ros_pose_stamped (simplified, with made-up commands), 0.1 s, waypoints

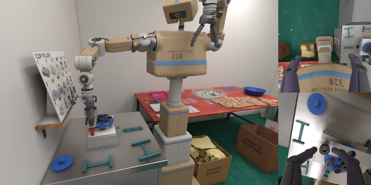R 236 -633 1042, 0 0 -100, -95 -30 0, 39, tips 0 -28 146, 0 27 146. L 283 -15 1440, 0 0 -100, 0 -100 0, 126, tips 0 75 146, 0 -74 147. Base. Camera 941 -549 1409, -92 24 -30, 25 97 0
right_pose: {position: {x: 0.2356, y: -0.6333, z: 1.0424}, orientation: {x: -0.805, y: 0.593, z: 0.001, w: 0.001}}
right_gripper: {position: 0.0387}
right_thumb: {thumb_x: 0.0000, thumb_y: -0.0283, thumb_z: 0.1456}
right_index: {index_x: 0.0000, index_y: 0.0270, index_z: 0.1463}
left_pose: {position: {x: 0.2832, y: -0.0155, z: 1.4398}, orientation: {x: -1.000, y: 0.000, z: 0.001, w: 0.002}}
left_gripper: {position: 0.1261}
left_thumb: {thumb_x: 0.0000, thumb_y: 0.0746, thumb_z: 0.1460}
left_index: {index_x: 0.0000, index_y: -0.0740, index_z: 0.1466}
base: {forward: 0.0000, left: 0.0000, turn_left: 0.000}

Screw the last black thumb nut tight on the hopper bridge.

right_pose: {position: {x: 0.2361, y: -0.6322, z: 1.0415}, orientation: {x: -0.805, y: 0.593, z: 0.001, w: 0.001}}
right_gripper: {position: 0.0313}
right_thumb: {thumb_x: 0.0000, thumb_y: -0.0243, thumb_z: 0.1456}
right_index: {index_x: 0.0000, index_y: 0.0230, index_z: 0.1463}
left_pose: {position: {x: 0.2837, y: -0.0153, z: 1.4397}, orientation: {x: -1.000, y: 0.000, z: 0.001, w: 0.001}}
base: {forward: -0.0007, left: -0.0001, turn_left: 0.000}
